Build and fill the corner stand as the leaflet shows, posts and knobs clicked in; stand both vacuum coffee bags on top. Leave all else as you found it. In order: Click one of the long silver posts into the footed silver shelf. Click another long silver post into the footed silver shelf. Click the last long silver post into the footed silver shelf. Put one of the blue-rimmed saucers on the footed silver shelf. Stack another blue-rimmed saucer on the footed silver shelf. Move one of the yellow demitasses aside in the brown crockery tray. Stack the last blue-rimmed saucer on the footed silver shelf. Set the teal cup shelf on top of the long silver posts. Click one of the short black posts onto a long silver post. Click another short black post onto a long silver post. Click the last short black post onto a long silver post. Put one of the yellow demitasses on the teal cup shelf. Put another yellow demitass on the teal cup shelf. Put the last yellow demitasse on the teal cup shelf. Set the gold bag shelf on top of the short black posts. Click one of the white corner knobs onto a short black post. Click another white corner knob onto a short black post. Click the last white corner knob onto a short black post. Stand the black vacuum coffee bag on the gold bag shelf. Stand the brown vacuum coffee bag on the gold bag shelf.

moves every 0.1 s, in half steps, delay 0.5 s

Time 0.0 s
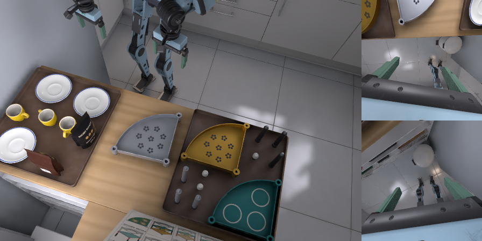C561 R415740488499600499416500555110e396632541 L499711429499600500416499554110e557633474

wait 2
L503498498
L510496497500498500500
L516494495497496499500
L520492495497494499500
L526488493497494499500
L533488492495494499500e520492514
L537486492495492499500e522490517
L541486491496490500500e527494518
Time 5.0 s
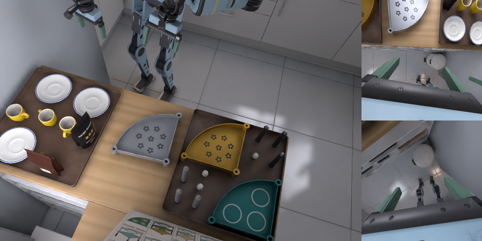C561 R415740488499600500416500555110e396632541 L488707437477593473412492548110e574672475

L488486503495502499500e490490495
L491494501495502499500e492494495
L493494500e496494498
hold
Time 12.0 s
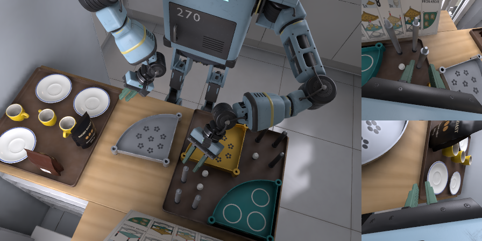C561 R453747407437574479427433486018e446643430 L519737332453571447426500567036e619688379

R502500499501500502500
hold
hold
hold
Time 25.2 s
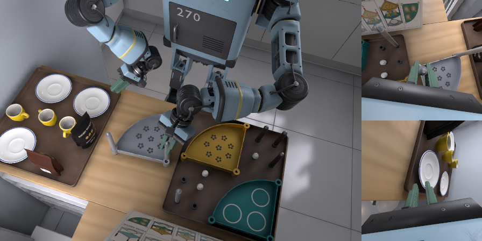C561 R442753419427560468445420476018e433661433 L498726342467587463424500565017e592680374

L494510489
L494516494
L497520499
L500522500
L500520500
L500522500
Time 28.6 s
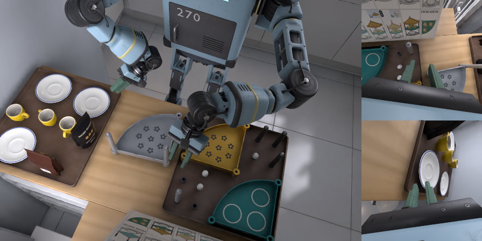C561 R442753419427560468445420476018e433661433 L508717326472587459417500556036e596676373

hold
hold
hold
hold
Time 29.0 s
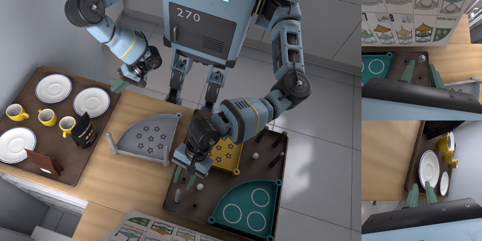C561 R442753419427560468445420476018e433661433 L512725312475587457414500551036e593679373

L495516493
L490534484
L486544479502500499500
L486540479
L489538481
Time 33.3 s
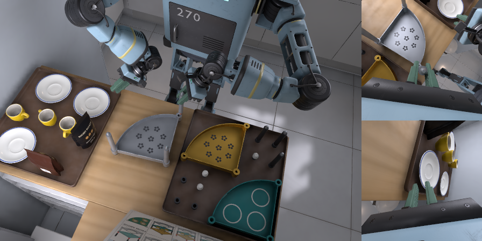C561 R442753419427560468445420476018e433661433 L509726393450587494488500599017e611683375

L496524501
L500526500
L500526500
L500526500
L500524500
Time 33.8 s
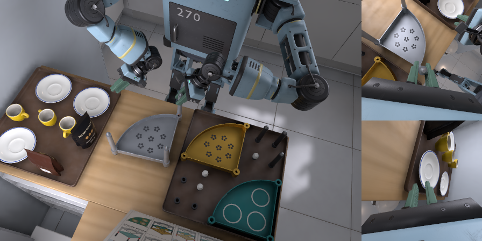C561 R442753419427560468445420476018e433661433 L508727392450587494489500599017e610683375

L499524498
hold
hold
hold
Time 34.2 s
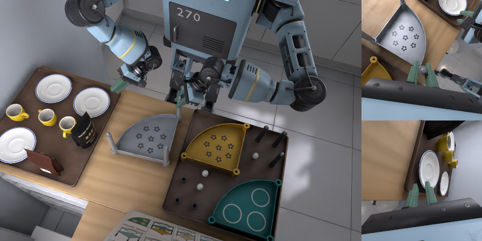C561 R442753419427560468445420476018e433661433 L508732393450586494489500599017e610687376

L499514498
L499506498501500497515
L499502498
hold
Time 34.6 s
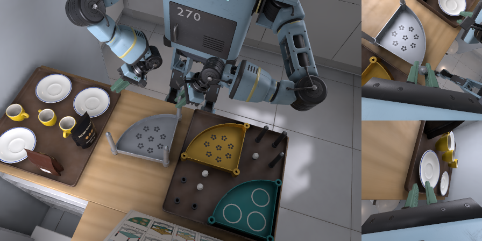C561 R443753419427560468445420476018e433661433 L508732393449586494489500599017e610687376

hold
R498502501 L503494503
R488510491e486510509 L514472503
R477516485e476516515 L527446503500498500494
R471520485e473520518 L535428502
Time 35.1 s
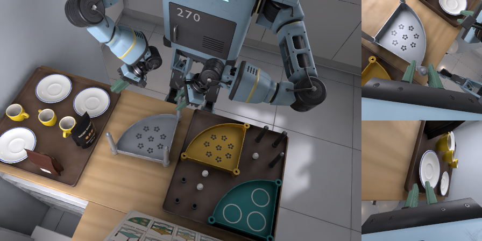C561 R442753419427560468445420476018e433661433 L508733392450586495489499599032e610688376

R470524488e475522518 L540426500
R472524487e477522519 L552438485501496496500
R474524488500500500482e475524520 L564458466503492490500
R485514493e484516514 L574488446504490488500
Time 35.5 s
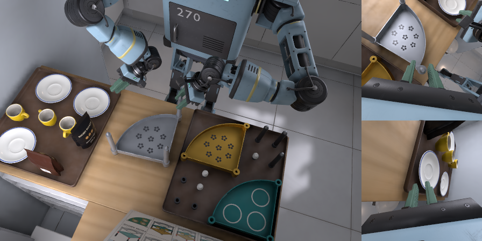C561 R441753418427560468445420476018e432662434 L509730393450586495489500599032e611686376

L577514430505486485500
L576528423505486483500
R502504499 L573536420505486483500
R502504499501498497500 L566538419505486485500
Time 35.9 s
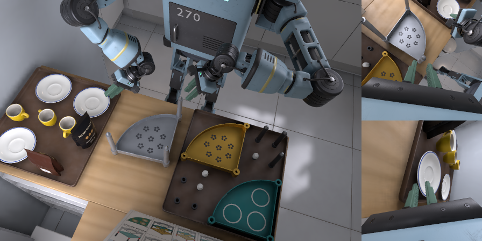C561 R435758415427560468445420476018e426666438 L518715392451587493487500599026e619677377

L561540416503486486500
L554546414504488488500e513502506
L546550415502490489500
L543552412502490489500
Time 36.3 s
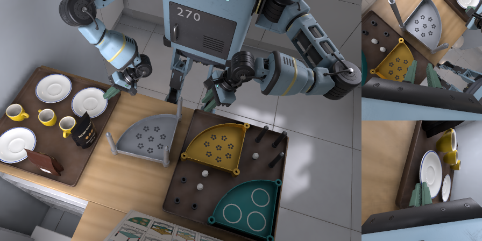C561 R433759414426559468446419476004e424668440 L534716378461592492478499598026e632674381

L539554414503490490500
L539556414503490490500
L539556414500492489500
L537554414500492489500
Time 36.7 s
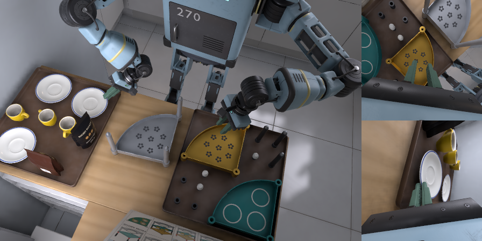C561 R433759414426559467446419477004e424668439 L547725361471595492469498595026e638675384

L537552414501490491500
L531544427502492493500
L523534445500494494500
L512518470
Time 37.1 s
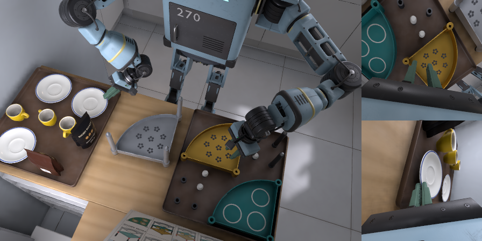C561 R433759414426559468446419476004e424668439 L556737342478597493462498592026e635678383

L503506490
L499500498
hold
R502500499
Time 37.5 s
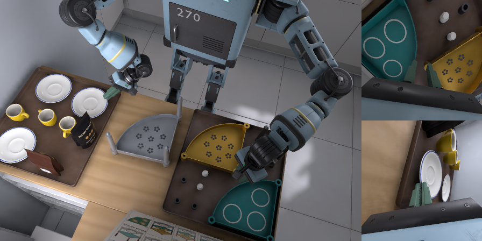C561 R433759414426559467446419477004e424668439 L564748325485599494456499590026e628682380

R502484499e484492514
R502464499e472486527
R506454500501498497500e469486531
R512452498499496498500e475488526
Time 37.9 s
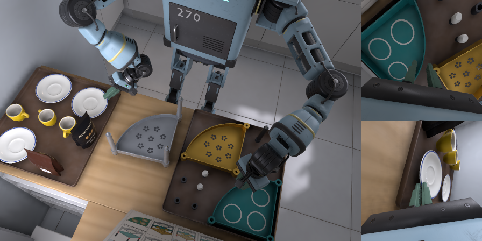C561 R433759414426559467446419477004e424668439 L566750321487599493455500589026e625683380

R535462496498486501500e497492503
R560472491499474503500
R577482489501468502500
R584484486500466500500
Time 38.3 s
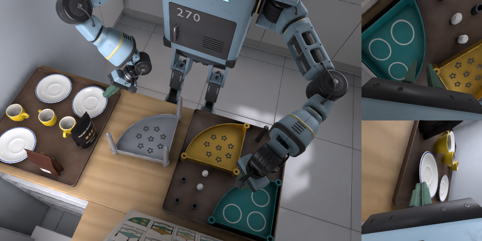C561 R433755414427560468445420475003e421667442 L566750321487599493455500589026e625683380

R585488482500466500500e546494462
R584490474500464500500e548490461
R580490462500464500500e545488467
R577494455500466500500e541488472
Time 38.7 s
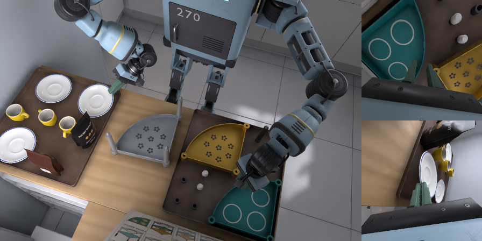C561 R442747413432560458449420468003e420665443 L566750321487599493455500589026e625683380

R572494442500466500500e539484477
R572496434500464500500e524496485
R568500430500464500500e501524497 L501504502502500499500
R565500427500466500500e496528501
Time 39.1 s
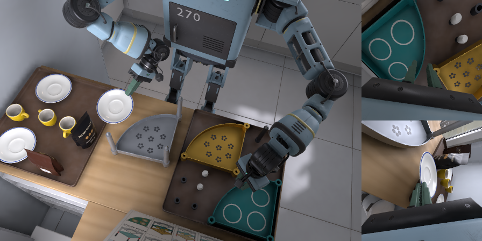C561 R461745408446561442458421456003e429664436 L566750321487599493455500589026e625683380

R551496437499472498500e506510498
R542498453499478498500
R525500474498488501500
R507498491498496501500
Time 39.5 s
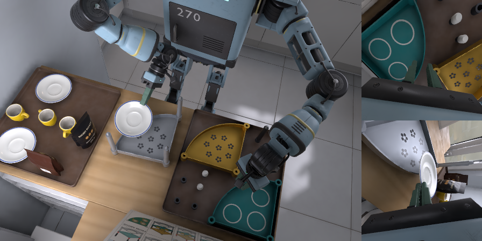C561 R477744395463561431471421446003e437662431 L566750321487599493455500589026e625683380

hold
hold
hold
hold
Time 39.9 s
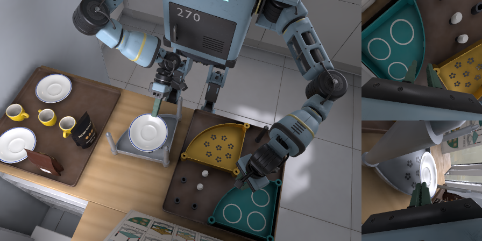C561 R487744383477562425482422441003e437665430 L566750321487599494455500589026e625683379

R500498500498500501500
hold
R500500500
hold
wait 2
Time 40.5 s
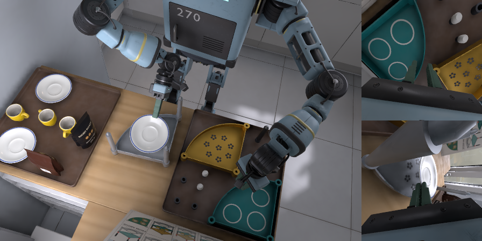C561 R487744383477562425482421441003e438664430 L566750321487599494455500589026e625683380

R504518501
R507536502
R507540502
R504528499e501532502
R503524501e494534506
R500520500e492530507
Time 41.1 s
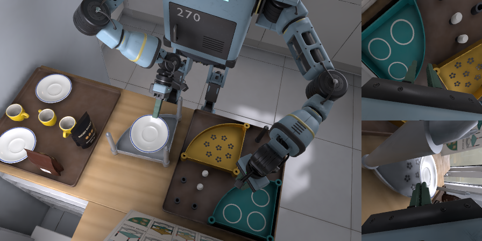C561 R487744383477561424482421441003e438665430 L566750321487599494455500589026e625683380

R501514502e495518504
Re496506501
L499500498
hold
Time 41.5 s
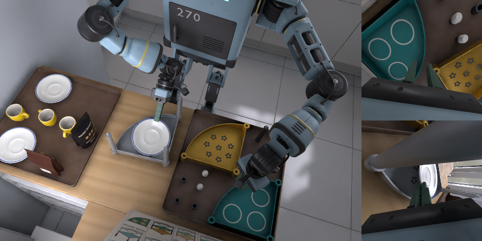C561 R489752383477561424482421441003e439671429 L566750321487599494455500589026e625683380

R500500500500500500500 L499494498
hold
hold
hold
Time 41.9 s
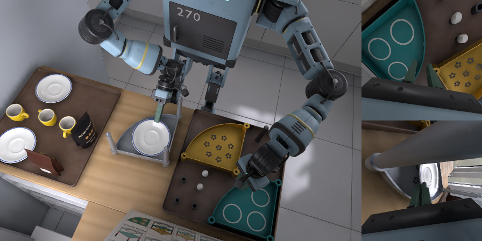C561 R489753383477560423483420443003e439676430 L566750321487599494455500589026e625683380

R500500500500500500500 L500496500498500501500
hold
hold
hold
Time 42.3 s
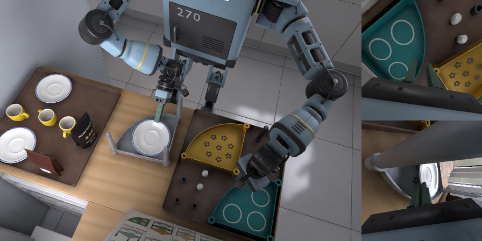C561 R489753383477560423483420443003e439676430 L566749321487599494455500589026e625683379

R500500500500500500515
hold
hold
hold
hold
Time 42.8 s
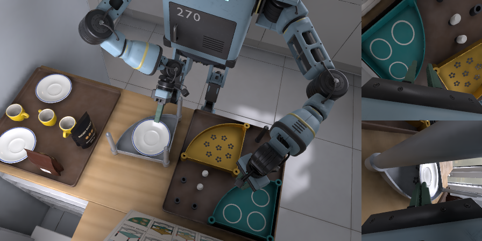C561 R489753383477559423483419443003e439676430 L566749321487599493455501589026e625683380

R498502501512500498500
R498506501523500494500
R498510501529500492500
R498512501533500490500
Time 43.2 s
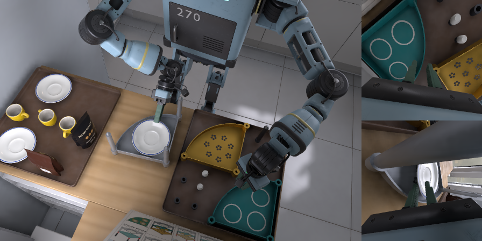C561 R489753383477559423483419443018e439676430 L566749321487599493455500589026e625683380

R501508504531500491500
R503504508526500490500
R503494514521500492500e494476502
R506480521515500495500
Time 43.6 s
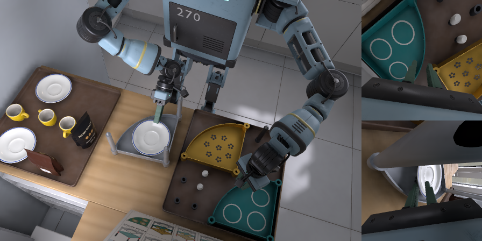C561 R488754383479568430480427435018e437674431 L566749321487599493455501589026e625683380

R497472510508504499500
R477472485503512503500
R453480470498522505500
R429490468496530506500
